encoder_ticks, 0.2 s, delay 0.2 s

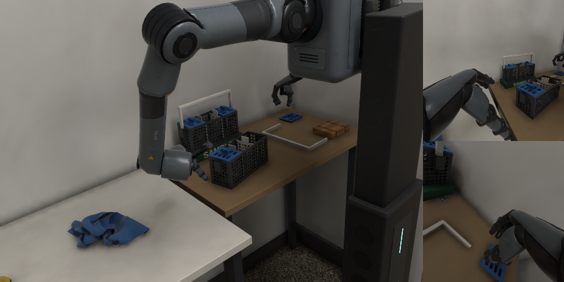R joints 4 38 -16 90 34 -46 8, 562 -358 109, -1 2 -100, 99 14 0, 38, tips 17 19 124, 26 74 125, 6 74 124, -13 40 67. L joints 1 100 -68 101 -130 -46 -126, 313 349 178, 21 -61 -76, -95 6 -31, 96, tips 17 13 122, 29 -106 123, 6 -107 125, -18 -107 121. Torso joints 910. Camera -555 944 741, 71 -56 -42, -65 -76 -10
2088,2484,1862,3071,2437,1519,2141,38,17,19,124,26,74,125,6,74,124,-13,40,67,2062,3183,1274,3197,573,1527,617,96,17,13,122,29,-106,123,6,-107,125,-18,-107,121,910

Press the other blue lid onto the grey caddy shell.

2156,2483,1872,2899,2483,1585,2099,38,17,19,123,26,73,125,6,74,124,-13,40,67,2061,3183,1274,3196,572,1526,619,96,17,13,122,29,-106,123,6,-107,125,-18,-107,121,910
